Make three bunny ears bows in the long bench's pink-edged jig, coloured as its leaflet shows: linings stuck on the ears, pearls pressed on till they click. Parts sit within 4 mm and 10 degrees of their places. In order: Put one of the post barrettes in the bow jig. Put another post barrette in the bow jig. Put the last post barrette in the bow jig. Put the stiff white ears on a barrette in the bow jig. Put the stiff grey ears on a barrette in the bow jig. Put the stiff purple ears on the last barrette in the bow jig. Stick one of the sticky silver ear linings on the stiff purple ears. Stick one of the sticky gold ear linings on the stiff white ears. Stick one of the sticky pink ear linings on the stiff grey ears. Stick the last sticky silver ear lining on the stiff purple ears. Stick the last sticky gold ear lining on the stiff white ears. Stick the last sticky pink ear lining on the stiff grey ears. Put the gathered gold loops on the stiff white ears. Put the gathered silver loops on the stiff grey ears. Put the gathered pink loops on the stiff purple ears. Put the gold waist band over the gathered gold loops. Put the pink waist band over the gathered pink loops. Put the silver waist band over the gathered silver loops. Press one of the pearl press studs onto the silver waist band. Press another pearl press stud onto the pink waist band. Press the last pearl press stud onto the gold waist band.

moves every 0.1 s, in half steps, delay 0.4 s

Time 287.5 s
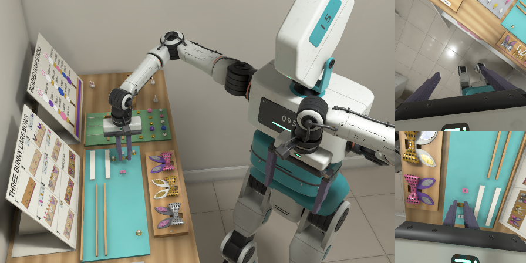C540 R446798561499600500401499483019e486715623 L568723452500600500423500563128e638668429

R589502441
R589500441
R584502447
R571506455
R550514468e476494458 Le500500500
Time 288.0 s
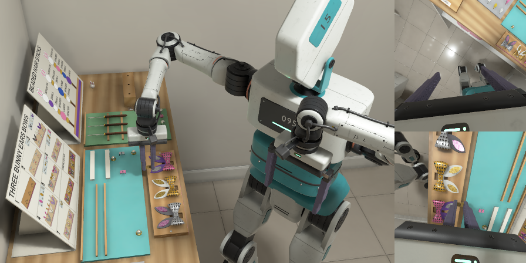C540 R472796544499600501401499483019e481714617 L568723452500600500423500563128e638668429

R529520481
R511516491
R503514500
hold
hold
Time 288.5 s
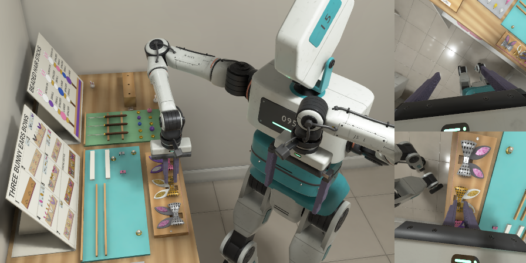C540 R488798533499600500401500483019e472713604 L568723452500600500423500563128e638668429

hold
R499506499
R499510499500502500500
R500512500
R500514500
R500514500
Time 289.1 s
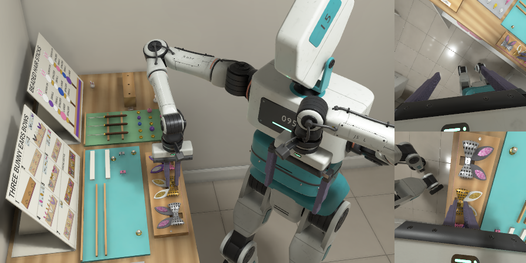C540 R489800533500600500401500483019e472714604 L568723452500600500423500563128e638668429

R500512500
hold
R500502500
hold
hold
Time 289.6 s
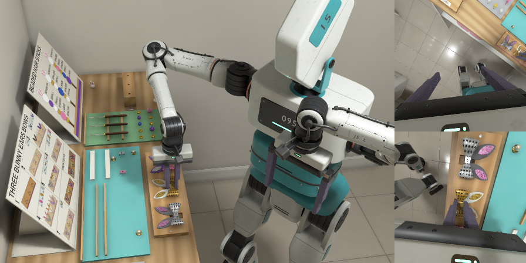C540 R488803533500600500401500484019e472714603 L568723452500600500423500563128e638668429

R500502500500500500511
hold
hold
hold
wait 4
R500482500
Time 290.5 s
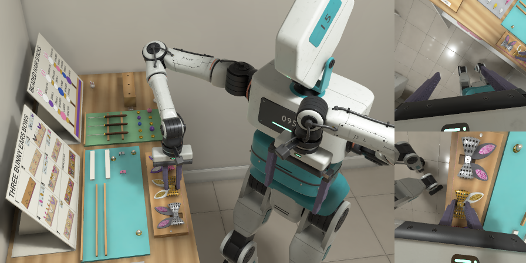C540 R488804533500600500401500484030e472714603 L568723452500600500423500563128e638668429

R494464503
R468462513
R440474525
R420486531
R414496534500498500500
R412500535
R412502535
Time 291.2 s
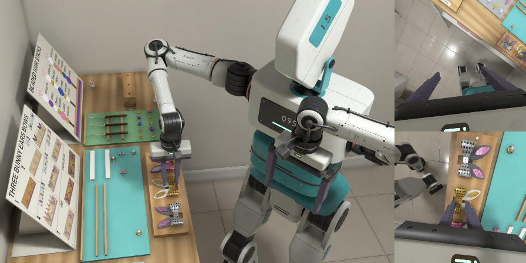C540 R486798534500600500401500484030e474714607 L568723452500600500423500563128e638668429

R412500535
R413500536
R423506531
R438510524
R461516515
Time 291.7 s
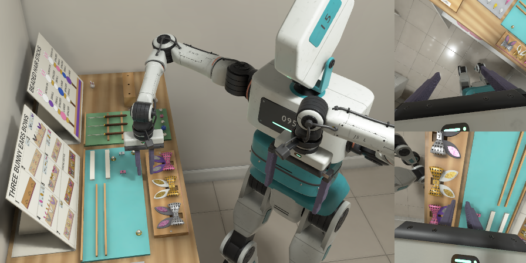C540 R462797544500600500401500483030e479714615 L568723452500600500423500563128e638668429

R482520507
R494518503
R497512500500498500500
hold
hold
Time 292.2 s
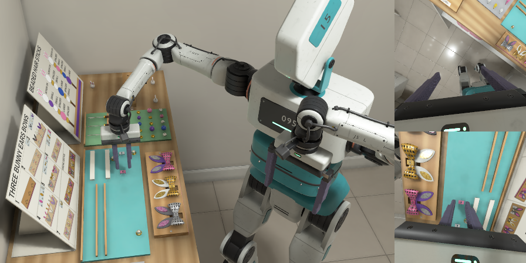C540 R444799551500600500401500483030e479714615 L568723452500600500423500563128e638668429

hold
R503512500
R503524500500502500500
R501526501
R500520500
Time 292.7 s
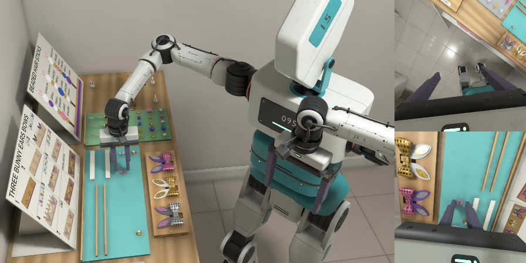C540 R443802552500600500402500482030e479714614 L568723452500600500423500563128e638668429

hold
R499502501
R499500501499500501470
hold
hold
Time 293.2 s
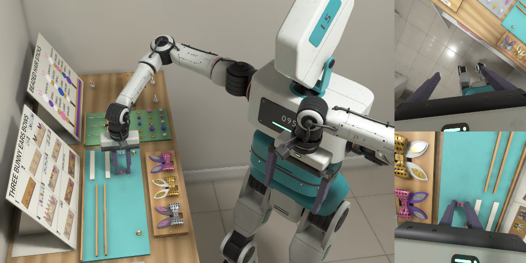C540 R443807552501600500401501483030e478714613 L568723452500600500423500563128e638668429

hold
hold
hold
hold
hold
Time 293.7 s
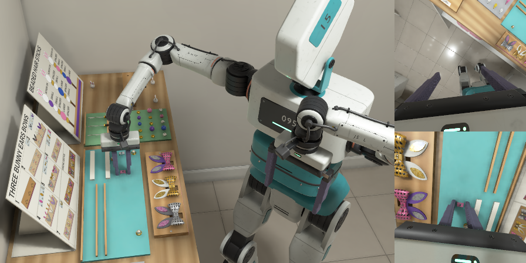C540 R443807552500600500401500483030e478714614 L568723452500600500423500563128e638668429

R501478499
R507458501
R531448511
R560452518e535506542
R581470525501500499500e542512549 Le499502501
R594490529e549512550
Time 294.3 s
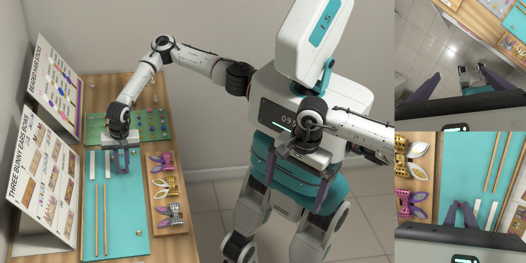C540 R443804552500600499401500483019e478714614 L567723452500600500423500563128e638668429

R597500529e549508544
R597502529e552506544
R590504528e549506536
R577508524
R551514516
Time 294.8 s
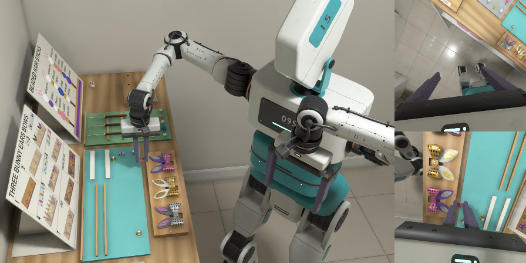C540 R463795558499600500401499483019e489716626 L568723452500600500423500563128e638668429

R527520509
R510518504
R503512500
R500506500
hold
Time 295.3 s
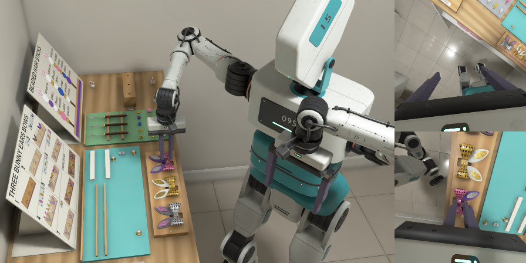C540 R482798564500600500401500483019e501717635 L568723452500600500423500563128e638668429

hold
R500506500
R500512500
R500512500
R500512500
R499512499
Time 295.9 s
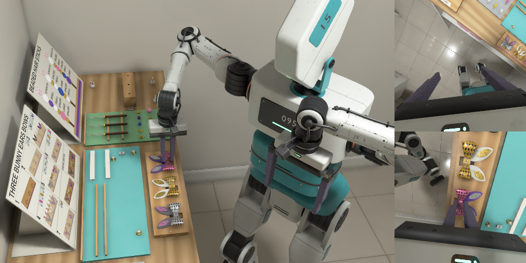C540 R483800564500600500401500483019e501716635 L568723452500600500423500563128e638668429

R499512499
R500508500
hold
hold
R501502501500500500511
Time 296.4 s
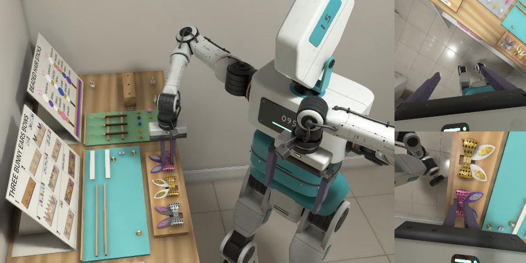C540 R483803564500600500401500483019e500716634 L568723452500600500423500563128e638668429

hold
hold
hold
hold
hold
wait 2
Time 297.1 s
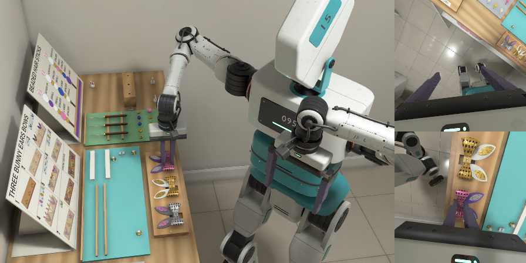C540 R483804564500600500401500483028e500716634 L568723452500600500423500563128e638668429

R497478500
R490458502e513506507
R459462511e510512504
R424478521
R404492528
R399498528
R399500528
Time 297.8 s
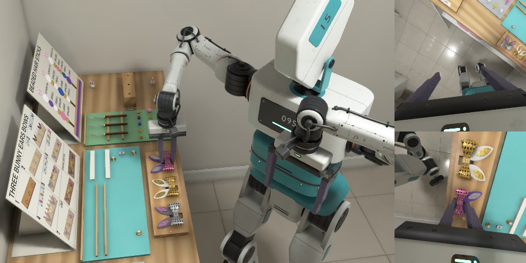C540 R482800564500600500401500483030e501716635 L568723452500600500423500563128e638668429

R399500528501498501500e473500482
R406502526e473504479
R418506522
R447516515
R471524511
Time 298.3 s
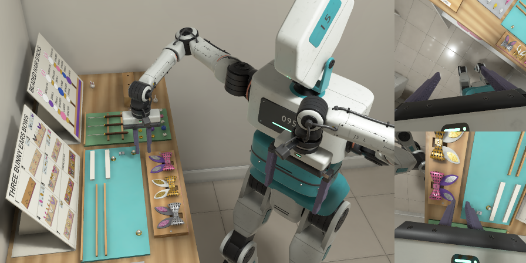C540 R458797571501600500401501483030e498716633 L568723452500600500423500563128e638668429

R487520505
R497514500
hold
R500502500
hold
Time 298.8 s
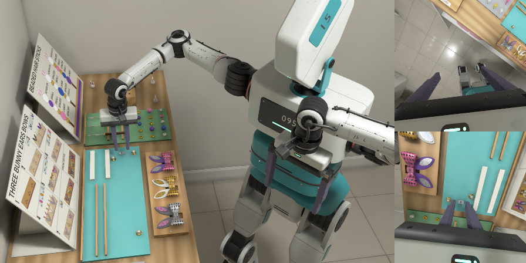C540 R439800576501600500402501482030e491716628 L568723452500600500423500563128e638668429

hold
R500512500
R503524500
R503524500500502500500
R500518500
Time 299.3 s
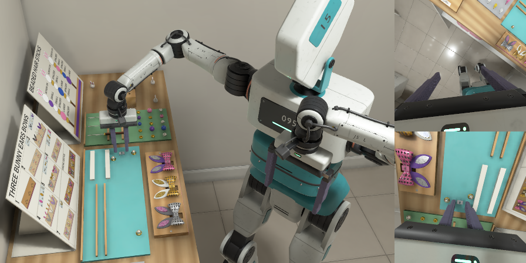C540 R439802576500600500402500482030e490716627 L568723452500600500423500563128e638668429

R500510500
hold
hold
R500500500500500500470
hold
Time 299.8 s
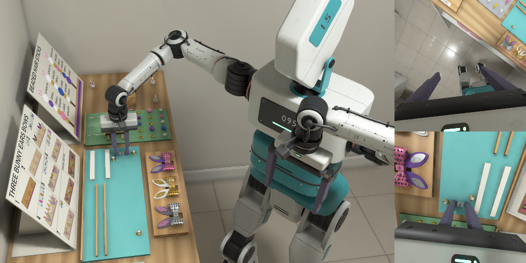C540 R439807576500600500401500483030e490715627 L568723452500600500423500563128e638668429

hold
hold
hold
hold
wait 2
R501478499
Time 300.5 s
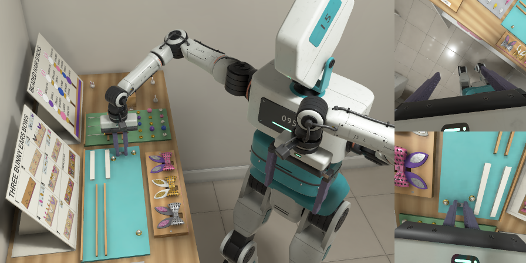C540 R439807576500600500401500483019e489715626 L568723452500600500423500563128e638668429

R506454494
R521446470
R538452445e499504499
R552472428e486506486
R560492417
R563500414
R565502415
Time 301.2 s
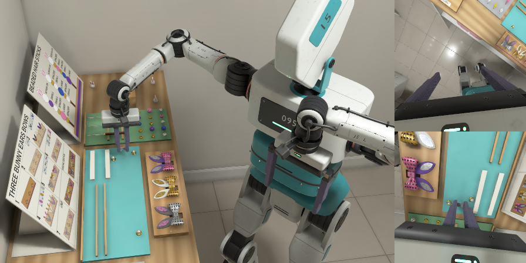C540 R442798572500600500401500483019e491715628 L568723452500600500423500563128e638668429

R563500414
R563500414
R562500415
R562500415
R563500414
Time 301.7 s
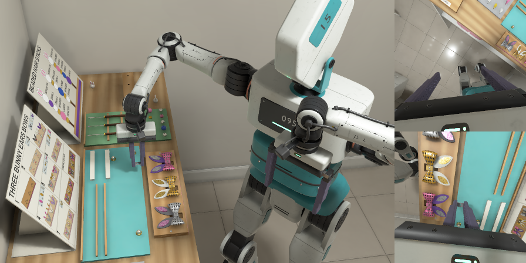C540 R461796547500600501401500483019e481714617 L568723452500600500423500563128e638668429

R563500414e461488410 Le500500500
R562500415e467486399
R562500415e474490397
R558502422e482494403
R549504431
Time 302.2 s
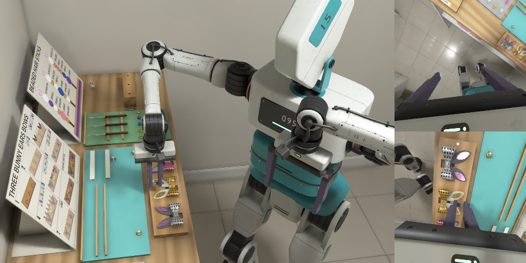C540 R476796525500600501401500483019e471713601 L568723452500600500423500563128e638668429

R536512451
R521520473
R508518488
R501514499
hold
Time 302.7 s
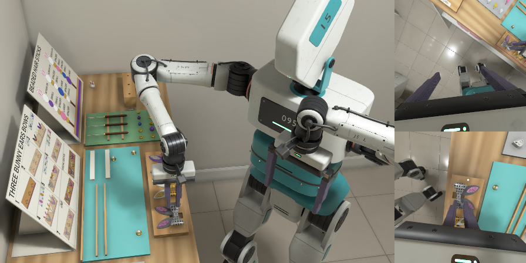C540 R492796504500600501401500483019e464710573 L568723452500600500423500563128e638668429

hold
R500500500
hold
hold
R499506499
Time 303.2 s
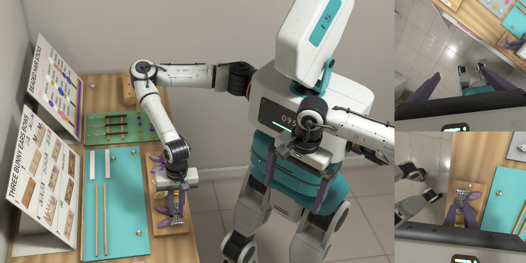C540 R493800502500600500401500483019e464712568 L568723452500600500423500563128e638668429

R499512499
R500514500
R500512500
R500512500
R500512500
R500508500
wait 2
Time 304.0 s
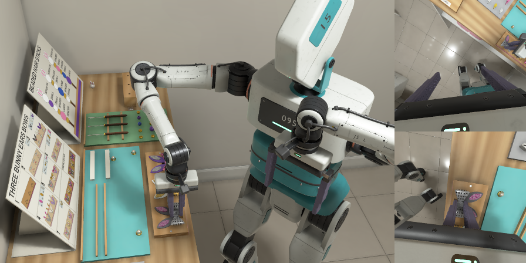C540 R493803502500600500401500483019e464714567 L568723452500600500423500563128e638668429

R500502500500498500511
hold
hold
hold
hold
hold
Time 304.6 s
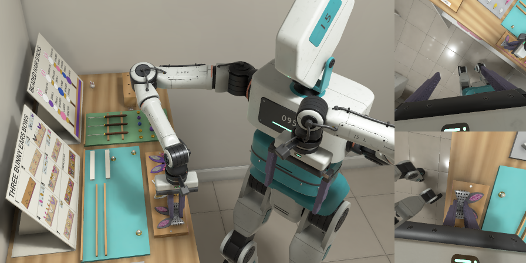C540 R493804502500600500402500483019e464714567 L568723452500600500423500563128e638668429

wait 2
R499478499
R493460496
R464462480
R433476460500502500500
R417490451
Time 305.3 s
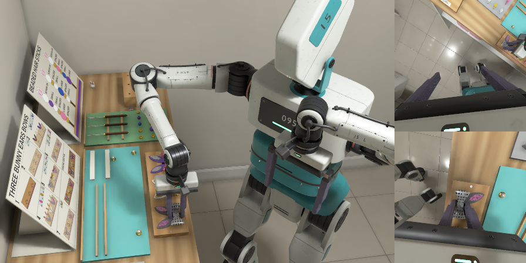C540 R493804502500600500402500482030e464714567 L568723452500600500423500563128e638668429

R414498448e502494469
R420502451
R430504458
R451512473
R471518484
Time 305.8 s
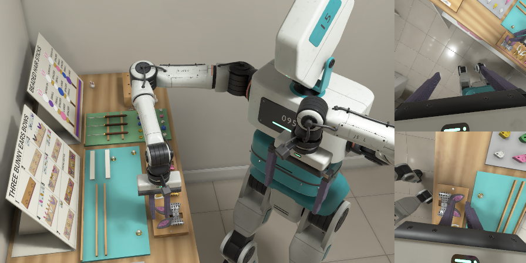C540 R478797493501600500401501483030e464712566 L567723452500600500423500563128e638668429

R487516493
R496512499
hold
R500502500
hold
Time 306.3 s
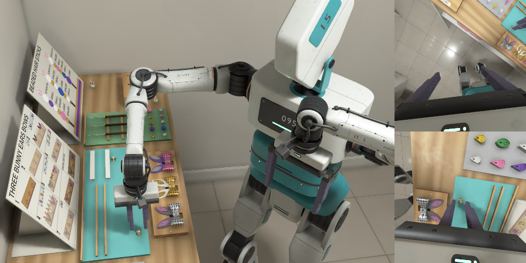C540 R464800485501600500401501483030e465713558 L568723452500600500423500563128e638668429

hold
R500516500
R501528501
R501530501
R500522500
R501514499
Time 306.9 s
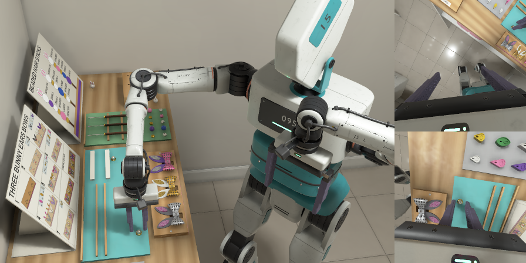C540 R464801485500600500401500483030e465713557 L568723452500600500423500563128e638668429

hold
R500500500
R499498501500500500470
hold
R500500500
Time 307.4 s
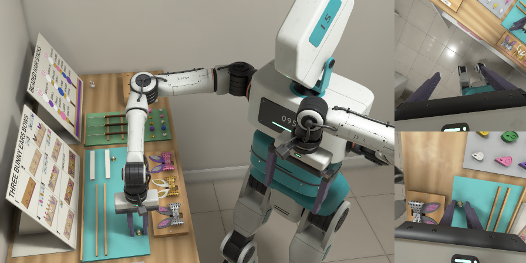C540 R464807485500600500401500483030e465716556 L568723452500600500423500563128e638668429

hold
hold
hold
hold
hold
R501478501
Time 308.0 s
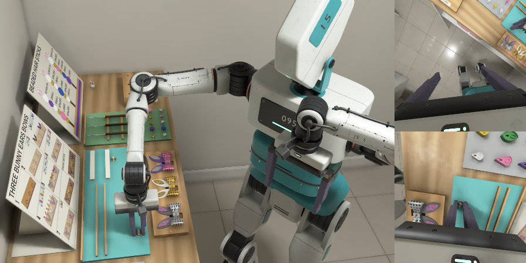C540 R464807485500600500401500483017e465716556 L568723452500600500423500563128e638668429

R507456504
R531446516
R559450534
R577470546e497480538
R586492552e498488534
R585502550e499498527
R576506545e499502518
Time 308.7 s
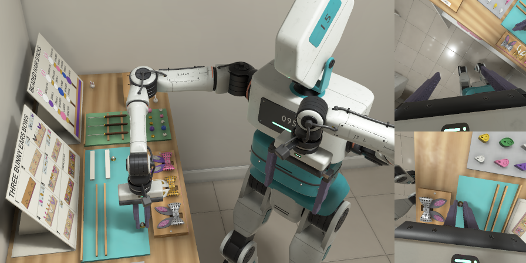C540 R469798488500600500401500483017e465713560 L568723452500600500423500563128e638668429

R553510531
R533516518
R516520510
R504514501
hold
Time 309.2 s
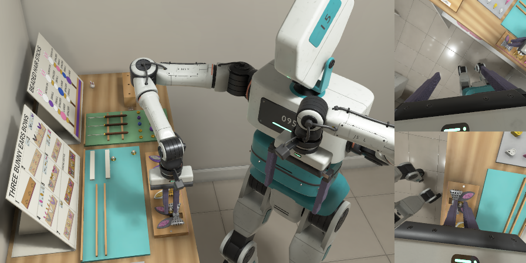C540 R491796501499600500401499483017e464710568 L568722452500600500423500563128e638667429

hold
hold
R499506501
R499512501
R500514500
R500512500
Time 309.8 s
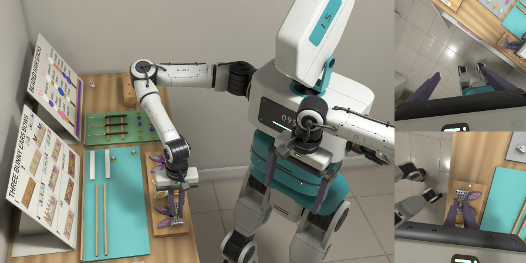C540 R493799502500600500401500483017e464712568 L568723452500600500423500563128e638668429

hold
R500502500
hold
hold
R500508500
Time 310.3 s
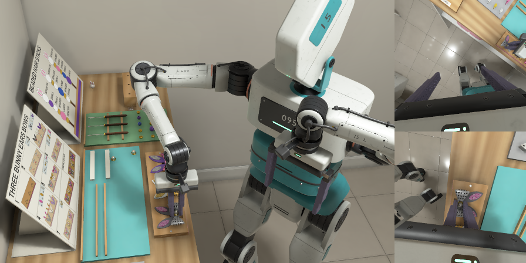C540 R493802502500600500401500483017e464713568 L568723452500600500423500563128e638668429

R500512500
R500516500
R500520500
R500520500
R500518500
R499510501
R499504501
R499498501
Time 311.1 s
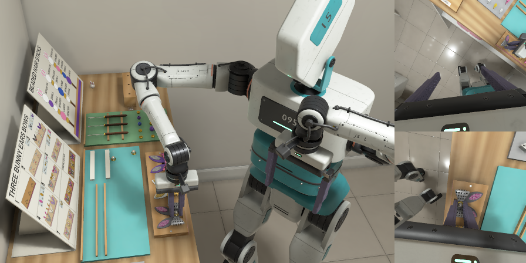C540 R493802502500600500401500483017e464713568 L568723452500600500423500563128e638668429

R500492500
R500492500
hold
hold
R500504500
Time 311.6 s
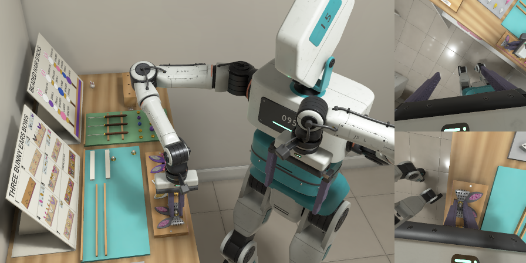C540 R493802502500600500401500483017e464713568 L568723452500600500423500563128e638668429

R500506500500500500512
R500506500
hold
hold
hold
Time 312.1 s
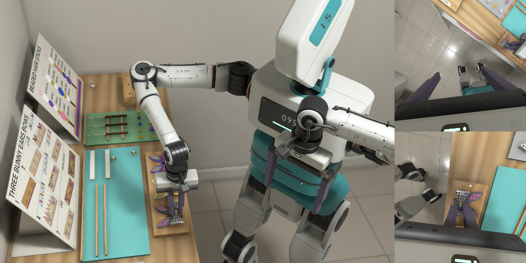C540 R493802502500600500401500483017e464713568 L568723452500600500423500563128e638668429

hold
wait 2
R499480501500498500500
R493462507500494500503
R477470525500482500500
R459488543500470500500
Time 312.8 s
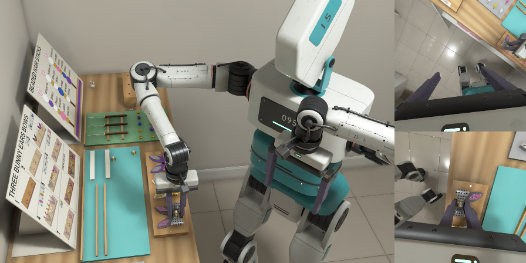C540 R493802502500600500401500483029e464713568 L568723452500600500423500563128e638668429

R452498553500466500500
R452500553500464500500
R452500551500464500500
R450502552500464500500
R452502553501464501500
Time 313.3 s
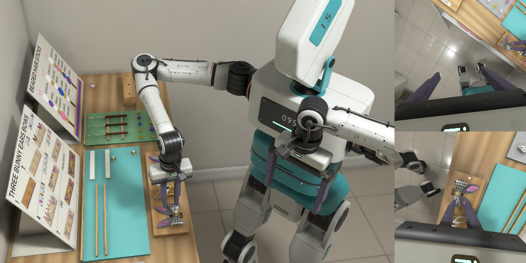C540 R486797511500600500407500464029e465711581 L567723452500600500423500563128e638668429

R452500553501464501500
R450500552501464501500
R450500552500464500500
R452500553500464500500
R452500553501464501500
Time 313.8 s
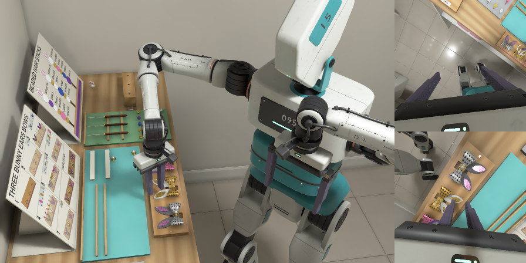C540 R474797524500600500422500437032e469712595 L568723452500600500423500563128e638668429

R452500553501464501500
R452500553501464501500
R450500552500464500500
R450500552500464500500
R452502553501464501500e517508522
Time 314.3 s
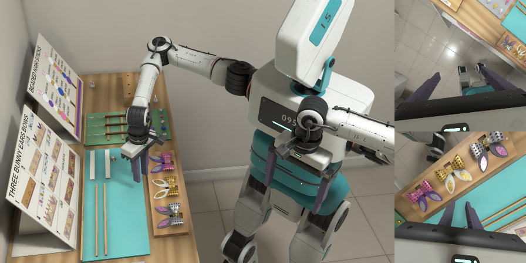C540 R460797538500600499448500414032e475713609 L568723452500600500423500563128e638668429

R452502553501464501500e516508518
R450500552501464501500e514506514
R452500551500464500500e512502511
R453502552500466500500e509502508
R456504549501468501500e507502504
